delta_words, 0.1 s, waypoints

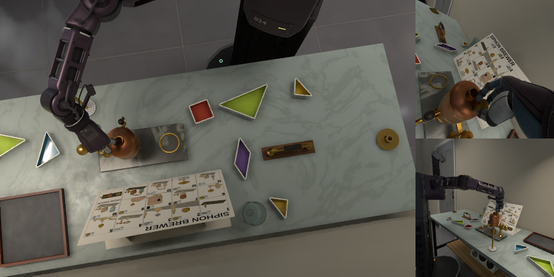R -288 1039 179, -1 100 1, 65 1 -76, 10, tips 11 29 103, 25 48 103, 3 55 105, -8 34 52, -17 33 47. Base. Camera 1266, 0 98 18, 100 0 0

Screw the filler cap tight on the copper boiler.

R down 1 away 1 cw 30 close 10t505525488i494493497m502485493r500500498l500500497 B500500500
